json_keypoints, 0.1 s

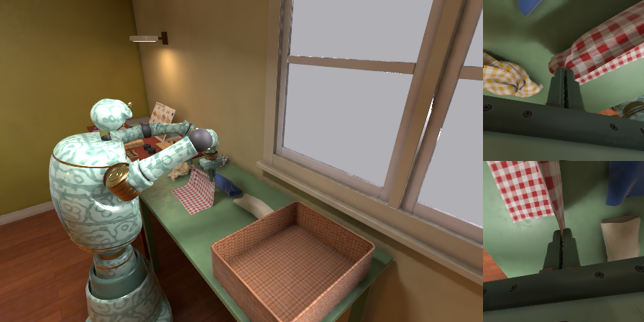R 515 -116 157, -1 -1 -100, 100 1 -1, 2. L 516 133 159, -1 0 -100, -70 -71 0, 2. Base. Camera -78 -1149 819, 55 72 -43, 80 -61 0
{"right": {"points": [516.2, -114.6, 276.7, 504.6, -116.2, 156.8, 526.4, -116.1, 156.7]}, "left": {"points": [516.3, 132.5, 278.6, 507.9, 125.0, 158.7, 523.4, 140.7, 158.6]}, "base": [0.0, 0.0, 0.000]}

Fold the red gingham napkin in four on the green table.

{"right": {"points": [537.0, -114.4, 259.9, 526.8, -116.0, 139.9, 546.8, -115.9, 139.9]}, "left": {"points": [536.6, 132.3, 261.5, 527.9, 123.9, 141.5, 545.2, 141.5, 141.6]}, "base": [0.0, 0.2, 0.000]}
